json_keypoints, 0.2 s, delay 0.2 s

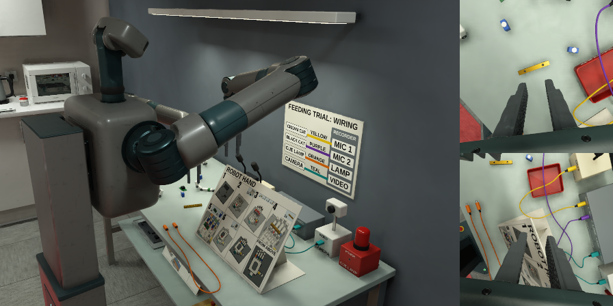R 528 74 1124, 5 8 -99, 84 -54 0, 31. L 497 299 939, 4 7 -100, 83 -55 0, 29. Base. Camera -345 -1041 1638, 58 74 -34, 79 -61 1
{"right": {"points": [521.1, 63.7, 1243.7, 506.2, 87.6, 1124.3, 549.0, 60.0, 1124.4]}, "left": {"points": [491.7, 290.0, 1058.8, 517.4, 284.9, 939.1, 476.3, 312.3, 939.3]}, "base": [0.0, 0.0, 0.000]}

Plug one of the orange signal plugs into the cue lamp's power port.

{"right": {"points": [520.3, 63.3, 1244.0, 505.6, 87.1, 1124.5, 548.4, 59.6, 1124.6]}, "left": {"points": [490.8, 289.6, 1059.2, 516.8, 284.4, 939.5, 475.7, 311.8, 939.6]}, "base": [-52.8, -32.8, 0.215]}
